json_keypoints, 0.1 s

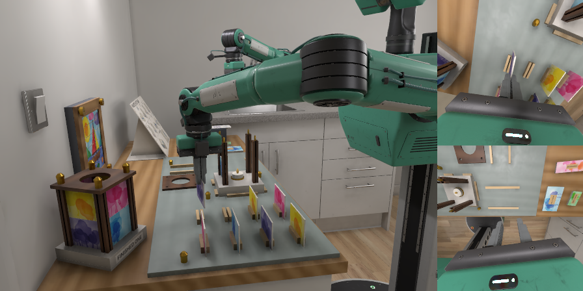R 468 -402 1111, 0 1 -100, 18 -98 -1, 31. L 647 81 929, 0 -1 -100, -99 -15 0, 2. Base. Camera 688 881 1225, -11 -96 -25, -99 12 -3
{"right": {"points": [468.6, -403.8, 1231.3, 463.6, -377.1, 1111.7, 472.8, -427.7, 1111.0]}, "left": {"points": [646.4, 81.4, 1049.4, 636.1, 79.0, 929.3, 657.6, 82.2, 929.4]}, "base": [0.0, 0.0, 0.000]}

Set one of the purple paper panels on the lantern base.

{"right": {"points": [468.7, -403.8, 1231.1, 463.6, -377.2, 1111.4, 472.8, -427.8, 1110.8]}, "left": {"points": [624.0, 59.8, 1086.5, 616.1, 53.7, 966.5, 634.7, 61.0, 966.5]}, "base": [-0.1, 0.1, 0.000]}
